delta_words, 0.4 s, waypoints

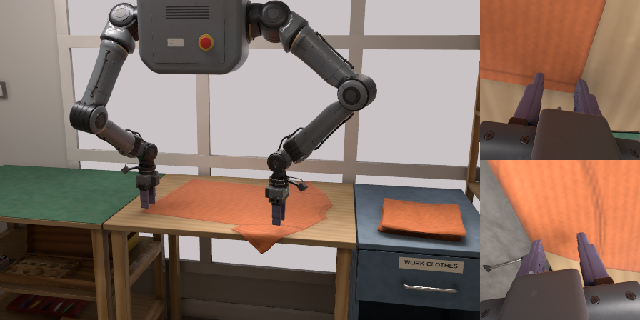R 134 628 1675, 0 100 0, 33 0 94, 44. L -360 646 1900, 0 100 0, -33 0 -94, 41. Base. Camera 1478, 0 24 97, 100 0 0

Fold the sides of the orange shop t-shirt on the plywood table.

R left 1 down 32 near 1 tipaway 0 L down 16
